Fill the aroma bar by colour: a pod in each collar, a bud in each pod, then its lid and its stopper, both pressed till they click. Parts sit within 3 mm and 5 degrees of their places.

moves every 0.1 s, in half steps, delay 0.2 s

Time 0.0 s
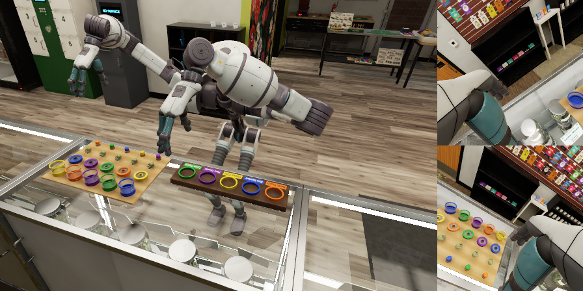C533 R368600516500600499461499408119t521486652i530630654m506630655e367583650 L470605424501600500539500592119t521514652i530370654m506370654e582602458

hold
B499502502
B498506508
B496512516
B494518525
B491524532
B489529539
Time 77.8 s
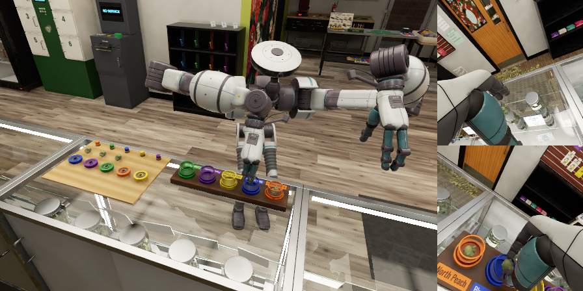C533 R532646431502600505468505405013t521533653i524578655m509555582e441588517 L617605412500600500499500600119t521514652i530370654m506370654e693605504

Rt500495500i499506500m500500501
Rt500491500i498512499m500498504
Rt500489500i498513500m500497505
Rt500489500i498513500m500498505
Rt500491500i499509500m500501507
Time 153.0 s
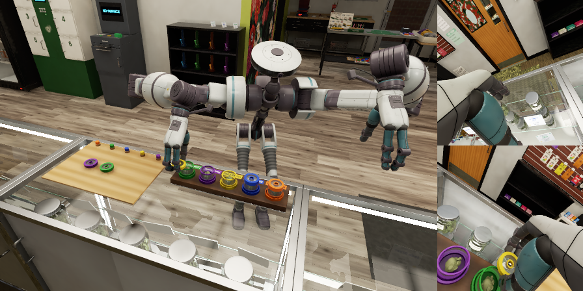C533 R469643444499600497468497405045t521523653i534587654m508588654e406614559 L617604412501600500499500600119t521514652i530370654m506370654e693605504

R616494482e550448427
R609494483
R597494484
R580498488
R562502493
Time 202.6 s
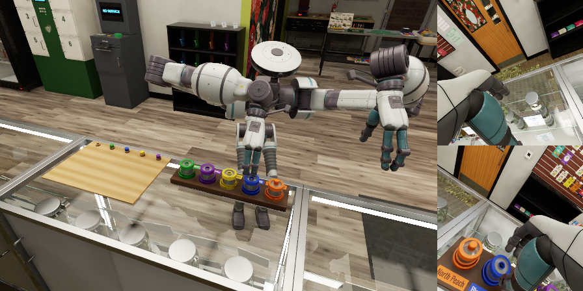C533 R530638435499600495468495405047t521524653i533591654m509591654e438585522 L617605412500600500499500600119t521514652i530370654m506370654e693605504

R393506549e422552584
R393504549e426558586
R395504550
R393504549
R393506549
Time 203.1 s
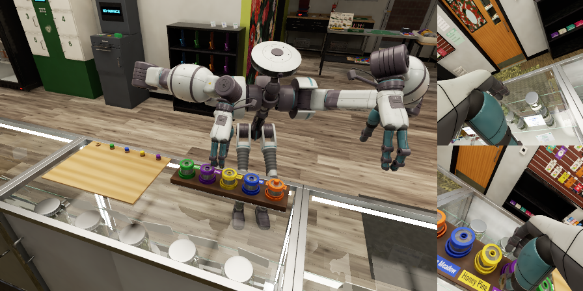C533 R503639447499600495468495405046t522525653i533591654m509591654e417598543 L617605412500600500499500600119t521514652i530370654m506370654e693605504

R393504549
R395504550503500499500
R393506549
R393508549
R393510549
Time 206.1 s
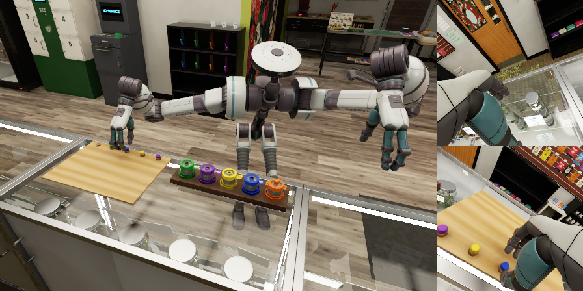C533 R399658495499600496468496405036t522530653i533586654m509586654e403674612 L617605412500600500499500600119t521514652i530370654m506370654e693605504

R500512500t499504500i500496500m500496500
Ri500496500m500496500
R500502500t500504500i500495500m500496500
Rt500504500i500495500m500496500
Rt500504500i500495500m500496500
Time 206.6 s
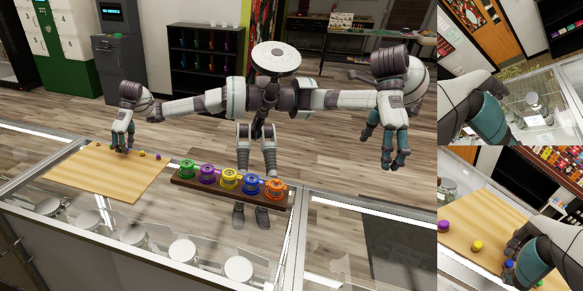C533 R399661495499600496468496405025t521535653i533580654m509580654e404676613 L617604412500600500499500600119t521514652i530370654m506370654e693605504

Rt500504500i500495500m500496500
Rt500504500i500495500m500496500
Rt500504500i500495500m500496500
Rt500504500i500495500m500496500
R500494500t500499500i500495500m500496500
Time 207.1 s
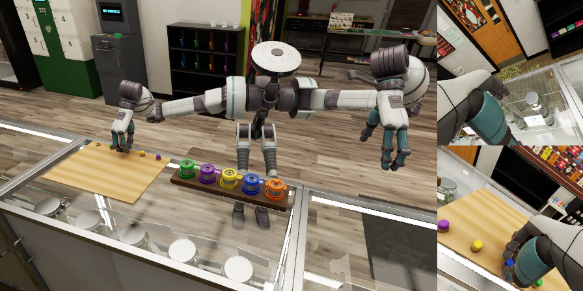C533 R399661495499600496468496405012t522540653i534572655m509574654e404676613 L617605412500600500499500600119t521514652i530370654m506370654e693605504

R501486498t500502500i500499500m500500499
R509472496t500506498i499498499m500499499
R521462490t501511497i499498498m500499499
R544462479t501511497i499496498m500497499
R566470466i499495498m500495498
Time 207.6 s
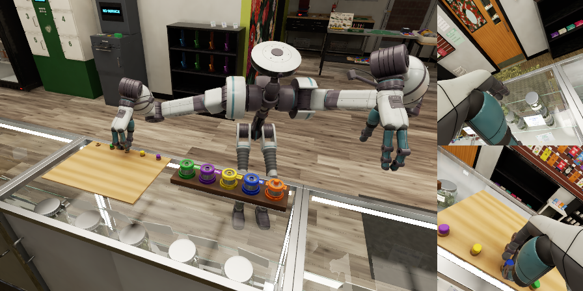C533 R400657494499600496468496405010t521541653i534570655m509572654e404675612 L617604412501600500499500600119t521514652i530370654m506370654e693605504

R588476457e483446467
R598476451
R605474450
R606474448
R605474447
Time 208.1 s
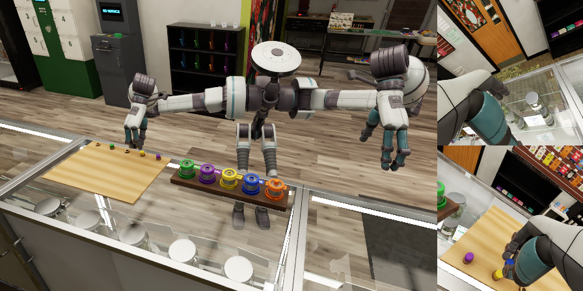C533 R417651486499600496468496405008t521542653i534570654m509572654e400663604 L617605412501600500499500600119t522514652i530370654m506370654e693605504

R604476449
R604476449
R605476450
R606476448
R606478448
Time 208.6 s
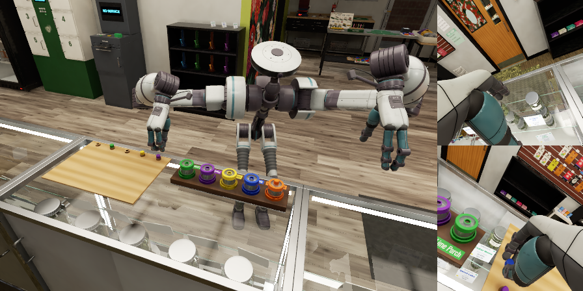C533 R444644473499600496468496405008t521542653i534570654m509572654e397643588 L617605412501600500499500600119t521514652i530370654m506370654e693605504

R605484447
R605490447e529412419
R606494448e536418415
R607498446e542424411
R606500448e548428412
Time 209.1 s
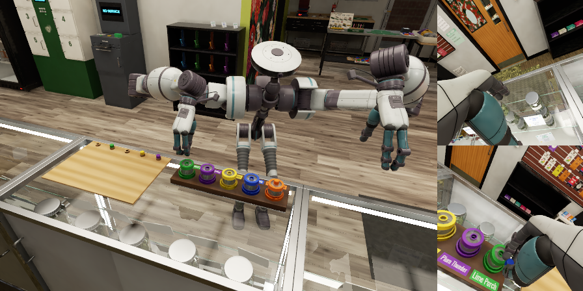C533 R474639459499600496468496405008t521542653i534570654m509572654e402618568 L617604412501600500499500600119t521514652i530370654m506370654e693605504

R607500446
R606500448
R606502448
R604500449e571446415
R601500450e572456418
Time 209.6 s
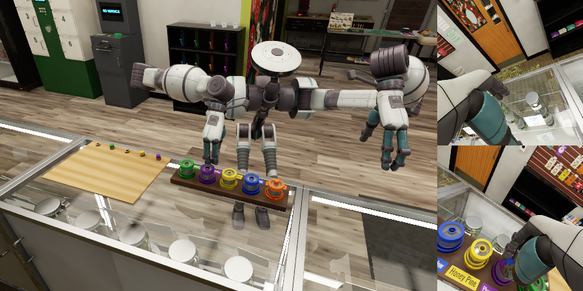C533 R501640446499600497468496405008t521542653i534570654m509572654e416599545 L617605412501600500499500600119t521514652i530370654m506370654e693605504

R587502456e566466430
R571502464t502509498e559472444
R551502474e542482461
R535504484e527492473
R517504493
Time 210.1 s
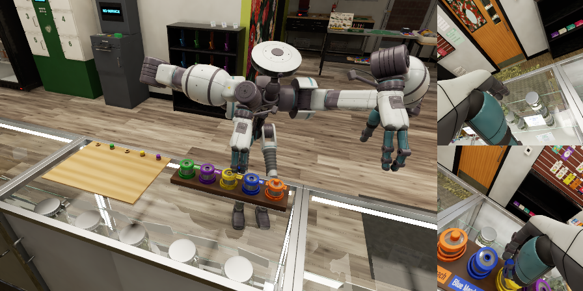C533 R524640435499600497468497405008t521542653i534570654m509572654e433587527 L617605412501600500499500600119t521514652i530370654m506370654e693605504

hold
R498500499
hold
hold
R513500495499500502500
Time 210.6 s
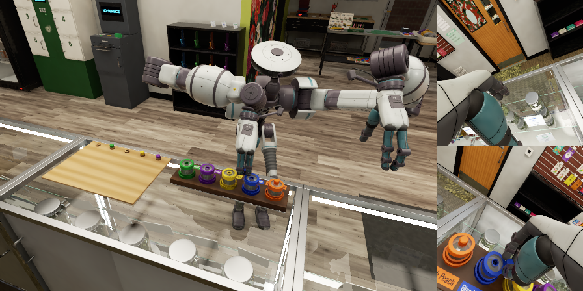C533 R527641433499600496468496405008t522542653i534570654m509572654e437586523 L617605412501600500499500600119t521514652i530370654m506370654e693605504

R524500492
R529502490
R524504492
R516508495
R508510497
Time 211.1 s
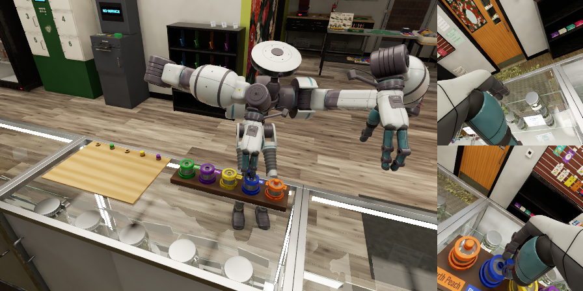C533 R531641432498600496468496405008t522542653i534570654m509572654e440585521 L617605412501600500499500600119t521514652i530370654m506370654e693605504

R503510499
R500510500
hold
hold
hold
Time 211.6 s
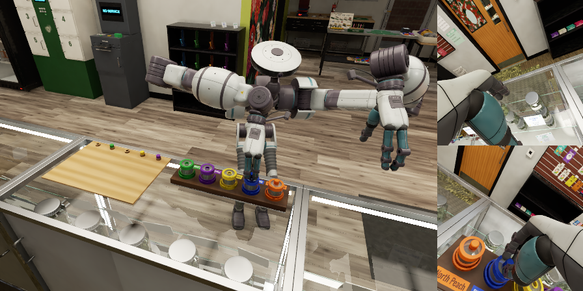C533 R533643431498600496468496405008t522542653i534570654m509572654e442584519 L617604412501600500499500600119t521514652i530370654m506370654e693605504

R500502500t501507498i499497499m499497499
R500504500t500502500i500499500m500499500
Rt500499500i500501500m500501500
hold
Rt500499500i500501500m500501500
R500498500t500499500i500501500m500501500
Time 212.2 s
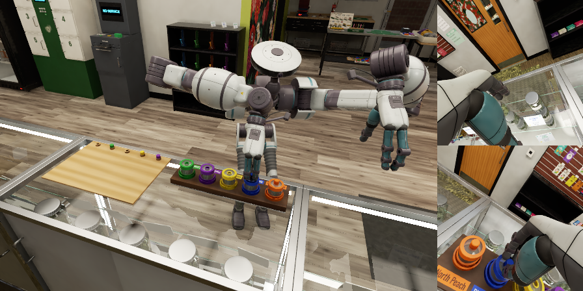C533 R533644431499600496468496405010t521541654i534571655m509572654e442585519 L617604412500600500499500600119t521514652i530370654m506370654e693605504

R497488501t500497500i500503500m500503500
R495478502t500493500i500510500m500508500
R479470510t500491500i500512500m500510500e482502518
R461470521t500490500i500512500m500511500
R437478533t500489500i500511500m500511500
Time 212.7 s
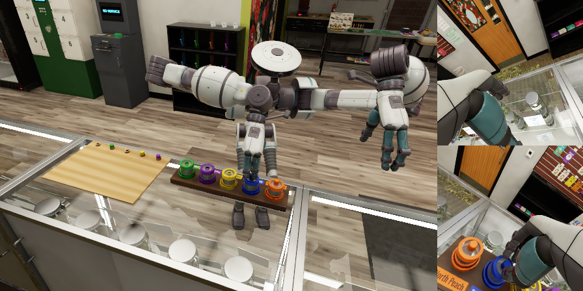C533 R532642431499600496468496405017t521538653i534575655m509576654e442584520 L617605412500600500499500600119t521514652i530370654m506370654e693605504

R417492541t500493500
R404502549e422542571
R399504550i500502500e421550577
R398506552e424556581
R398506552e430558583
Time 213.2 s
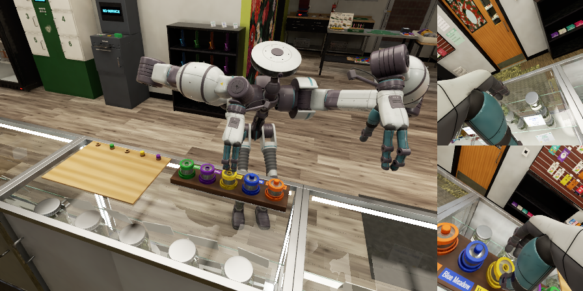C533 R513638441499600495468495405045t521525654i534591655m509591654e428589532 L617604413500600500499500600119t521514652i530370654m506370654e693605504

R398506552e436562584
R399506550e442564585
R401506551e447572583
R399506550e453580581
R398506552
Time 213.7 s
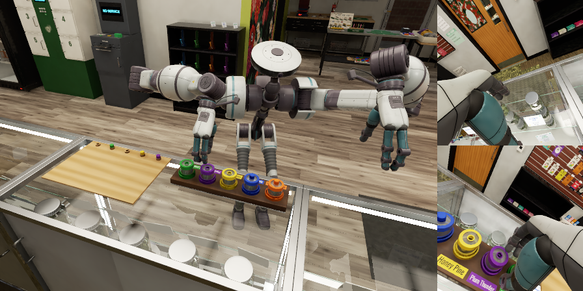C533 R487639454499600495468495405046t521525654i534591655m509591654e410605554 L617605412500600500499500600119t521514652i530370654m506370654e693605504

R399508550
R401510551
R401514551
R399518550
R399522550503502499500
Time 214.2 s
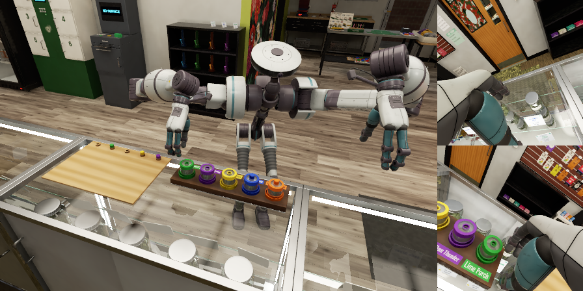C533 R461641466499600495468495405046t521525654i534591655m509591654e400626575 L617604412500600500499500600119t521514652i530370654m506370654e693605504

R402524549
R402524549
R402524549e506582563
R404524549
R416520543
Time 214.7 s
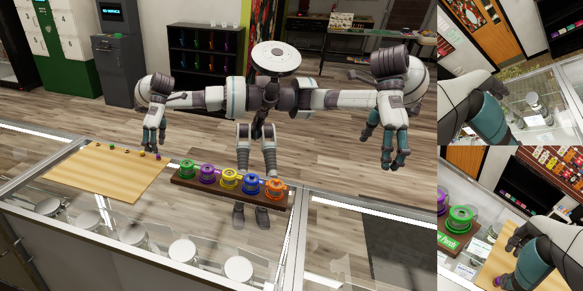C533 R436647479499600496468496406046t521525654i534591655m509591654e398650593 L617605412500600500499500600119t521514652i530370654m506370654e693605504

R431516535
R447512525
R462508517
R479504510
hold
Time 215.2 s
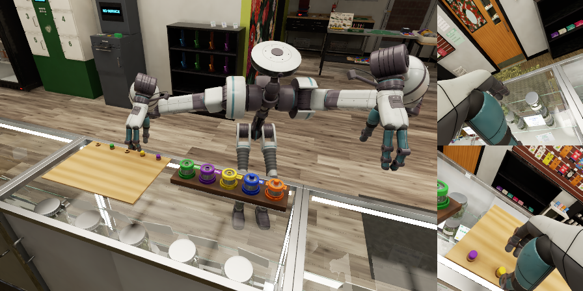C533 R417651488499600496467496406046t521525654i534591655m509591654e400665604 L617604412500600500499500600119t521514652i530370654m506370654e693605504

hold
hold
R508510497t500505500i500496500m500497500
R511520496t500506500i500495500m500495500
R513530497t500506500i500495500
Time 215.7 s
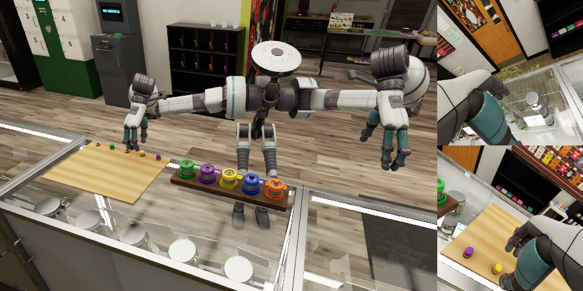C533 R416652489499600496467496406046t521525654i534591655m509591654e401667605 L617605412500600500499500600119t521514652i530370654m506370654e693605504

R508534497t500505500i500494500m500495500
R505532498t500505500i500495500m500495500
R503526499t500505500i500494500m500495500
R500518500t500505500i500494500m500495500
R500512500t500505500i500494500m500495500
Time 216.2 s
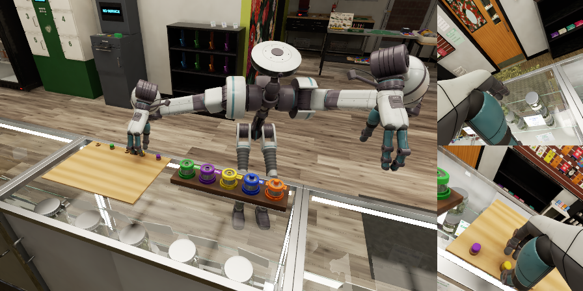C533 R418659488499600496467496406029t521533654i534583655m509583654e401669607 L617605412500600500499500600119t521514652i530370654m506370654e693605504

Rt500505500i500494500m500495500
Rt500505500i500494500m500495500
R500500500t500505500i500494500m500495500
Rt500503500i500494500m500495500
Rt500500499i500494500m500495500
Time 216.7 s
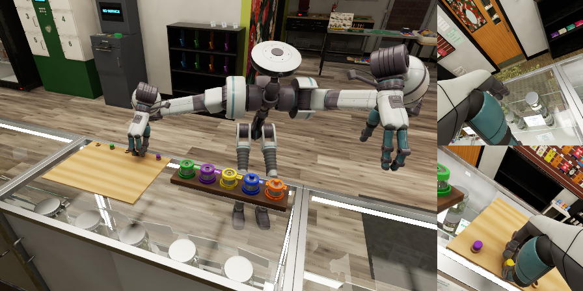C533 R418661488499600496467496406014t521540654i534574655m509576654e402671608 L617604412500600500499500600119t521514652i530370654m506370654e693605504

Ri500493500m500499500
Rt500506498i499498499m500499499
Rt501511498m500499499
R500494500t501513497i499499498m500497498
R503486499t501509499
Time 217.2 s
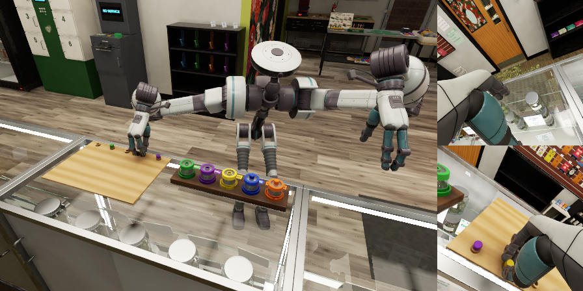C533 R418661488499600496467496406010t521540653i534568656m509572655e402671608 L617605412500600500499500600119t521514652i530370654m506370654e693605504

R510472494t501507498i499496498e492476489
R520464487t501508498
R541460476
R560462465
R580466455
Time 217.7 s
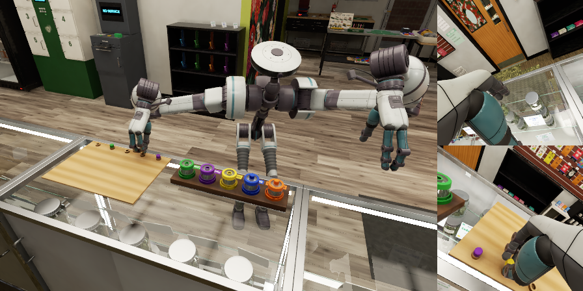C533 R421655487499600496467496406008t521543653i534570654m509573654e401667606 L617605412501600500499500600119t521514652i530370654m506370654e693605504

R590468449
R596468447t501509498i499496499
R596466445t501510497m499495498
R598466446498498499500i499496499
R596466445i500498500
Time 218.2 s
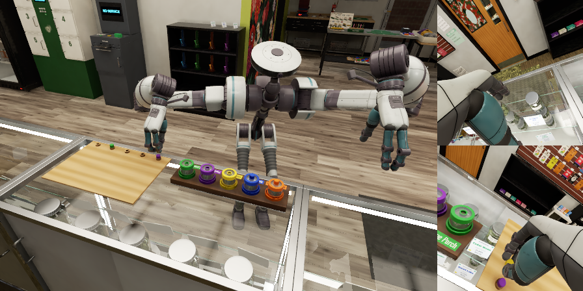C533 R440648476498600497467496406008t522543653i534569654m509573654e398648592 L617604412501600500499500600119t521514652i530370654m506370654e693605504

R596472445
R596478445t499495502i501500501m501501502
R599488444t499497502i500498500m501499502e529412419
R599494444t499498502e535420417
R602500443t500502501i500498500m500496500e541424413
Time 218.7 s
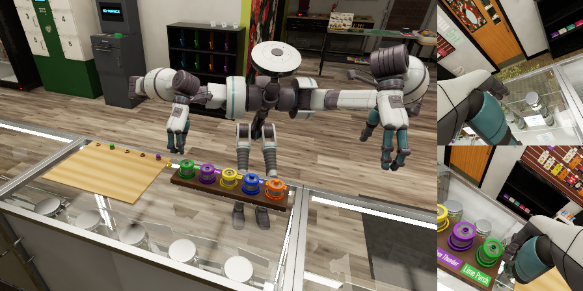C533 R467640461499600496468496405000t522550652i534566654m509569653e400623573 L617604412501600500499500600119t521514652i530370654m506370654e693605504

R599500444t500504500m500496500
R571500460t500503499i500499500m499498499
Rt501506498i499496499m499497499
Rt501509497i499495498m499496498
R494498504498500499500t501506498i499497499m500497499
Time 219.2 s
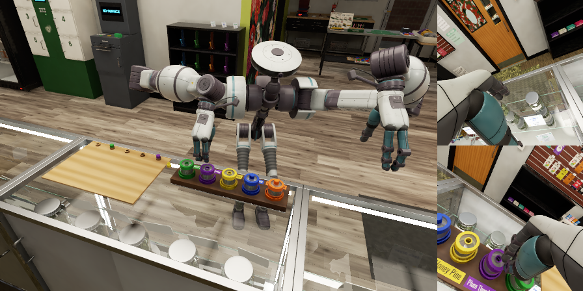C533 R490640449498600497468496405000t521550653i534565655m509565654e411604552 L617605412500600500499500600119t521514652i530370654m506370654e693605504

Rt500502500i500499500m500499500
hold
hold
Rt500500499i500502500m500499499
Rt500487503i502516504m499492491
